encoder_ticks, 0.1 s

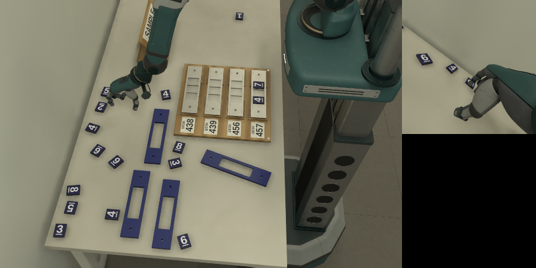R joints 1 79 88 -26 6, 644 10 844, 5 6 -100, 99 -9 4, 44, tips 15 7 124, 15 87 125, 6 44 74. Torso joints 868. Base. Camera 294 917 1989, 5 -58 -81, -100 -10 0
2057,2943,3045,1753,2113,44,15,7,124,15,87,125,6,44,74,868,0,0,2048

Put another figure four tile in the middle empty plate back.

2028,2996,2894,1853,2211,44,15,7,124,15,87,125,6,44,74,868,0,0,2048
